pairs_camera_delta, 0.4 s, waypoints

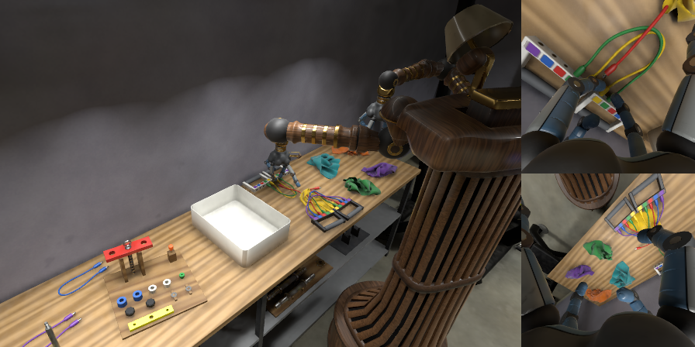R 553 -177 1707, -4 84 55, -71 -41 57, 163, tips 0 -148 155, 80 0 179, 0 34 132, -80 0 179. L 98 20 2016, -6 84 54, 73 41 -55, 163, tips 0 148 155, 20 0 179, 0 -34 132, -20 0 179. Base. Camera 1170, 5 -84 -54

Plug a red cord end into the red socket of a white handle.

R: position x=-51 y=+76 z=-12 rotation rx=-0.1 ry=-0.3 rz=+0.3 grip=-1 thumb thumb_x=+0 thumb_y=+0 thumb_z=+0 index index_x=-1 index_y=+0 index_z=+0 middle middle_x=+0 middle_y=+0 middle_z=+0 ring ring_x=+0 ring_y=+0 ring_z=+0 | L: position x=+5 y=-1 z=+0 rotation rx=-0.2 ry=+1.8 rz=+1.0 grip=+1 thumb thumb_x=+0 thumb_y=+0 thumb_z=+0 index index_x=+0 index_y=+0 index_z=+0 middle middle_x=+0 middle_y=+1 middle_z=+0 ring ring_x=+0 ring_y=+0 ring_z=+0 | base forward=+0 left=+0 turn_left=+0.0
